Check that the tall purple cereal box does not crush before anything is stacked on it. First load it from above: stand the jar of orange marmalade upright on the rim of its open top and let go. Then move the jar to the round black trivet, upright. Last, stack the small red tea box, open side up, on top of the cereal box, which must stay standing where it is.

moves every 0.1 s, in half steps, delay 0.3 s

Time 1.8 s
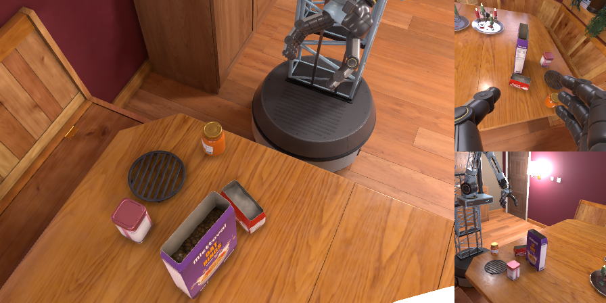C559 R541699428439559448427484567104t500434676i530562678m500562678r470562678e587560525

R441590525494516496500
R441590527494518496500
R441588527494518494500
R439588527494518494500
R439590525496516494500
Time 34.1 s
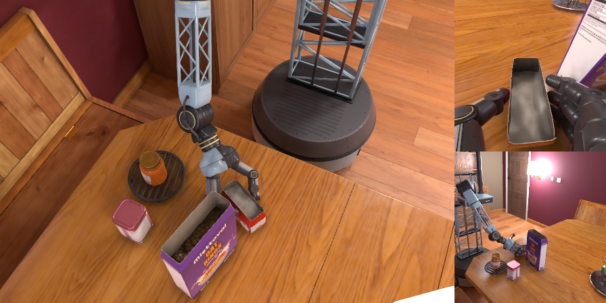C559 R500785381544556430415499447062t500453676i530534678m500538678r470540678e483654500

R502416504500502500500e509432518
R502402506500504500500e513418523
R506390506500510500500e514410533
R508390506500516498500e513410545
R506388508500522498500e511412553
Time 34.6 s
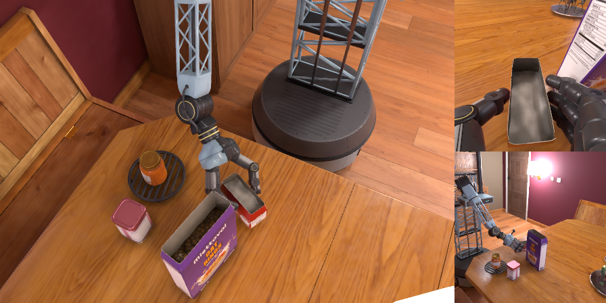C559 R500770381543556429415499448062t500453676i530534678m500538678r470540678e485639503

R507390510500524500500e509418562
R509390510500526500500e506428570
R506392508500526500500e502442572
R504406508500522498500
R506422506500518498500e518448537
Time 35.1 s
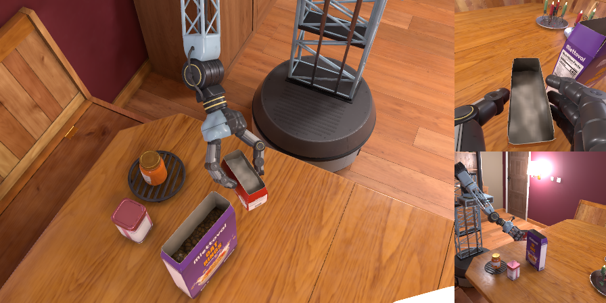C559 R501741382529556423407499464062t500453676i530534678m500538678r470540678e488617518

R506432504500518500500e547430509
R506424498500518500500e566418498
R502416494500520500500e572418500
R489414483500524500500e576426494
R478420461500526500500
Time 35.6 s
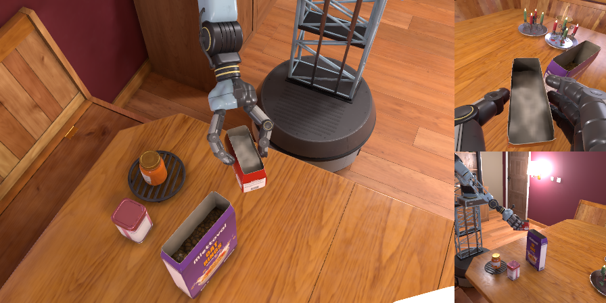C559 R502719384514557419402500483062t500453676i530534678m500538678r470540678e496600526

R466436436500528500500
R453460418498528500500e566482428
R447482411498526500500e551504417
R441496409500526500500e545520411
R443502407500522502500e539530410
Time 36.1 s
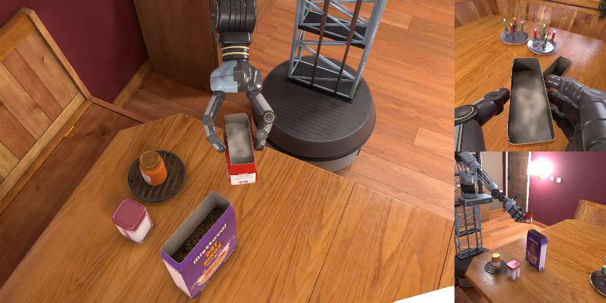C559 R497700374496557418400500505062t500453676i530534678m500538678r470540678e514588518

R445506407500518502500e523544415
R445512413498512502500e510552423
R450522425e494560436
R463530444
R478532471
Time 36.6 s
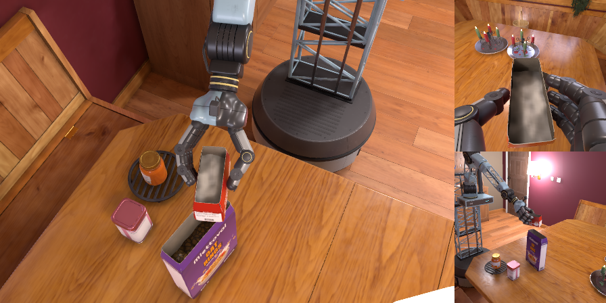C559 R482699350482557420403500522062t500453676i530534678m500538678r470540678e519597498

R492528492
hold
R500504500
R500500500
hold
